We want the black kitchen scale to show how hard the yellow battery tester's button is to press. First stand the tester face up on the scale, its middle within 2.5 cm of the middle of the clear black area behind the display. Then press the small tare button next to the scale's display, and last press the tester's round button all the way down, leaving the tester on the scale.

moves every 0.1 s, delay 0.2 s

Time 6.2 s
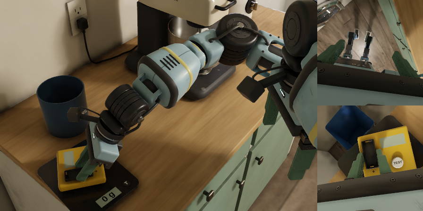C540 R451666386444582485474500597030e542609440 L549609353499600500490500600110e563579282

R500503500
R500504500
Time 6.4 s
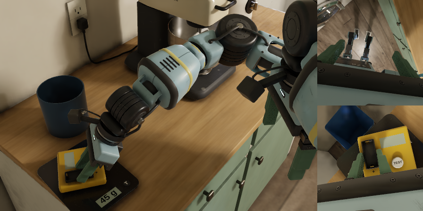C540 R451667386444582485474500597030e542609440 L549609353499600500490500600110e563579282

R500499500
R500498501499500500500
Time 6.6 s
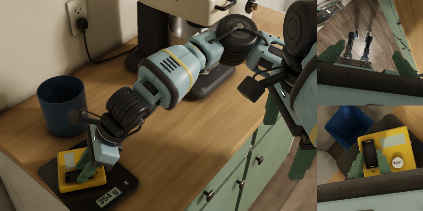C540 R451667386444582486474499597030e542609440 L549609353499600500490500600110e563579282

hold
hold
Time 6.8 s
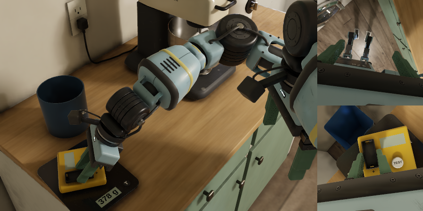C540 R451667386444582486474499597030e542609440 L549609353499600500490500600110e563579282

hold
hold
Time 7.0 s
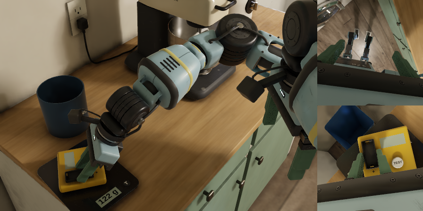C540 R451667386444582485474500597030e542609440 L549609353499600500490500600110e563579282

R500500500500500500514
hold
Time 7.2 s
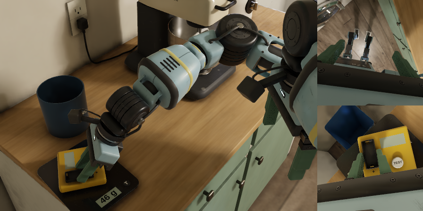C540 R451667386444582485474500597030e542609440 L549609353499600500490500600110e563579282

hold
hold
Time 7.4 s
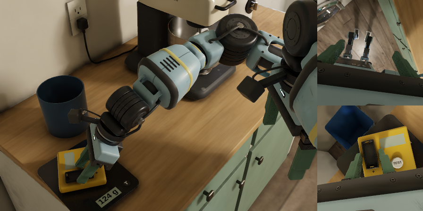C540 R451667386444582485474500597043e542609440 L549609353499600500490500600110e563579282

R501495500
R502485499
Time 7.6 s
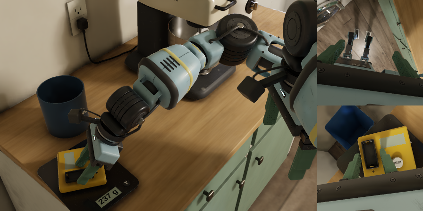C540 R451667386444582485474500597044e542609440 L549609353499600500490500600110e563579282

R511480499500500500467
R528483500
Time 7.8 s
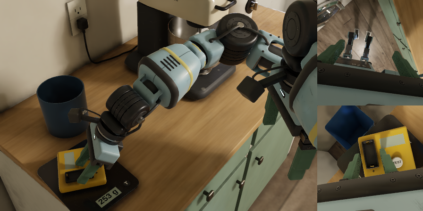C540 R451665386444582485474500597044e542608440 L549609353499600500490500600110e563579282

R541489500500500500463e519487524
R547495500e520490525
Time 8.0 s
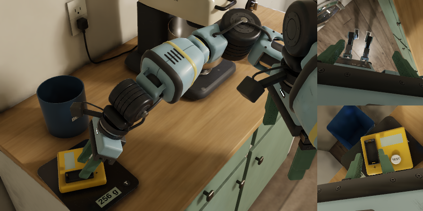C540 R455661386444582485474500597029e544606441 L549609353499600500490500600110e563579282

R543507499e516496521
R533522499
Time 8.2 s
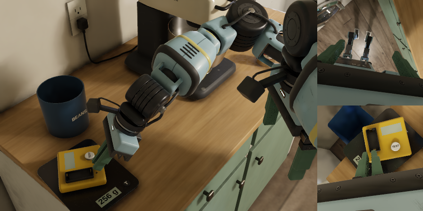C540 R464659386444581485474500597001e548603447 L549609353499600500490500600110e563579282

R521531499
R509530500
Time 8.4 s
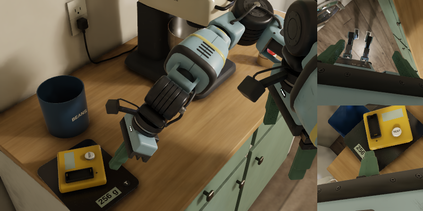C540 R473661386444581485474500597000e552601451 L549608353499600500490500600110e563579282

R502520500
R500509500
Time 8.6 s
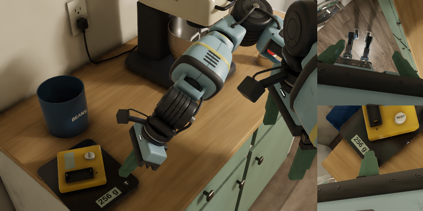C540 R476668386444581485475500597000e552603453 L549609353499600500490500600110e563579282

hold
R500500500
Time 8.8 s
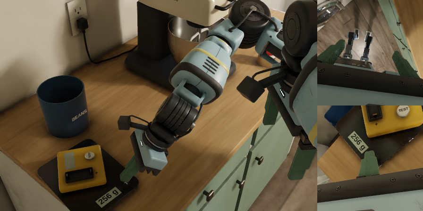C540 R476672386444582485475500597000e551605453 L549609353499600500490500600110e563579282

hold
R500501500
R500503500
R499505500
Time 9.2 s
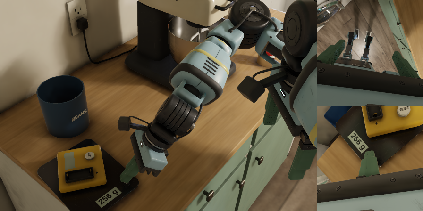C540 R476672386444582485474500597000e551605453 L549609353499600500490500600110e563579282

R499505500
R499505501
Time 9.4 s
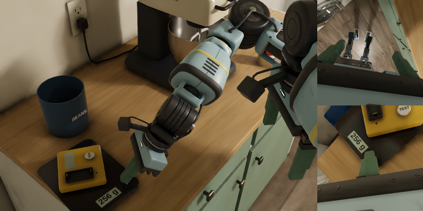C540 R476672386444582485474500597000e551605453 L549609353499600500490500600110e563579282

R500504501
R500504500
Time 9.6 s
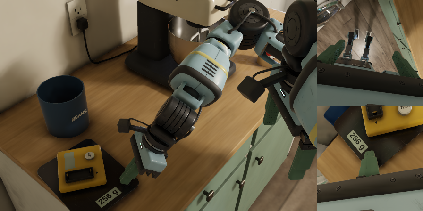C540 R476674386444582485474500597000e551605453 L549609353499600500490500600110e563579282

R500505500
R500505500
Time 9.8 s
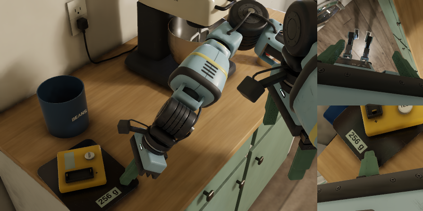C540 R476674386444582485474500597000e551606453 L549609353499600500490500600110e563579282

R500506500
R500500500500500500500
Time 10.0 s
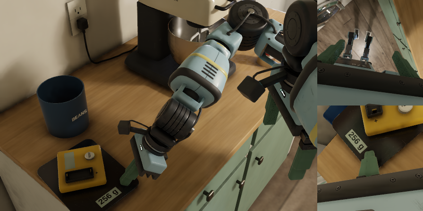C540 R476675386444581485474500597000e551606453 L549609353499600500490500600110e563579282

hold
R500501500500500499500
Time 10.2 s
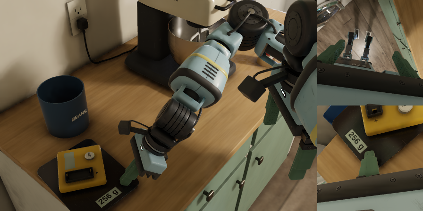C540 R476675386443581485474500597000e551606453 L549609353499600500490500600110e563579282

hold
hold
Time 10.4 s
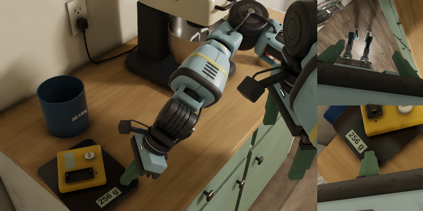C540 R476675386443581485474500597000e551606453 L549609353499600500490500600110e563579282

R500501500
R500500500
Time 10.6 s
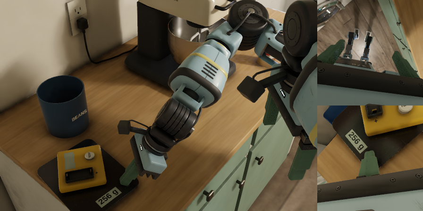C540 R476675386444582485474500597000e551606453 L549609353499600500490500600110e563579282

R500493500
R500484500
R497472502
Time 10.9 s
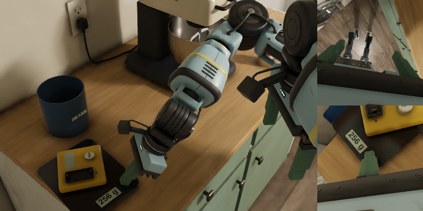C540 R476674386444582485474500597000e551606453 L549609353499600500490500600110e563579282

R492465505
R481472511
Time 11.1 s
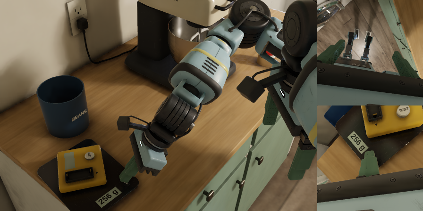C540 R476670386444582485474500597000e551604453 L549609353499600500490500600110e563579282

R472486518e497504499
R466497523e494510498
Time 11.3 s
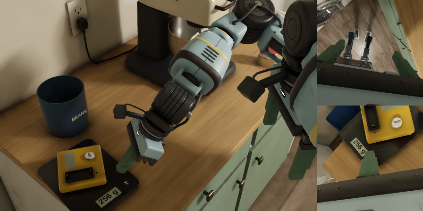C540 R474662388444582485474500597000e553601453 L549609353499600500490500600110e563579282

R465500524e492511496
R470501520
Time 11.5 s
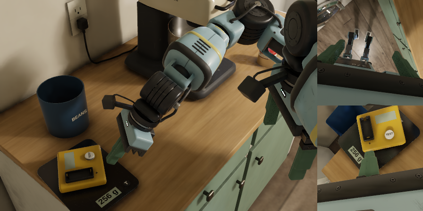C540 R467661392444582485474500597000e552602453 L549609353499600500490500600110e563578282

R475502516
R483506511
